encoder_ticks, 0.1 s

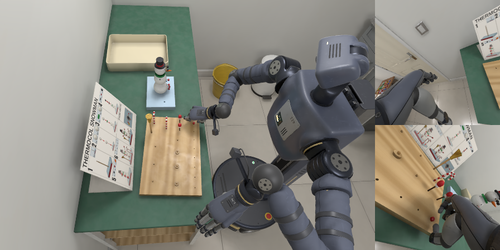R joints 20 39 -51 129 -6 -104 58, 428 -223 33, 3 -31 -95, 97 -20 10, 17, tips 17 24 106, 17 69 108, 6 43 74, -10 40 66, -21 39 60. L joints 96 69 -65 124 73 -105 70, 462 316 349, 0 0 -100, -92 -38 0, 96, tips 15 12 123, 21 -106 124, 4 -106 125, -13 -107 122, -28 -104 102. Torso joints 690. Base. Camera 619 469 1090, -12 -53 -84, -99 11 7
2270,2491,1468,3515,1976,861,2703,17,17,24,106,17,69,108,6,43,74,-10,40,66,-21,39,60,3139,2829,1313,3462,2874,857,2844,96,15,12,123,21,-106,124,4,-106,125,-13,-107,122,-28,-104,102,690,0,0,2048

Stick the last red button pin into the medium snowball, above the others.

2257,2490,1464,3501,1962,880,2717,17,17,25,107,17,69,108,6,44,74,-10,40,65,-21,39,60,3139,2829,1313,3462,2874,858,2844,96,15,12,123,21,-106,124,4,-106,125,-13,-107,122,-28,-104,102,690,0,0,2048
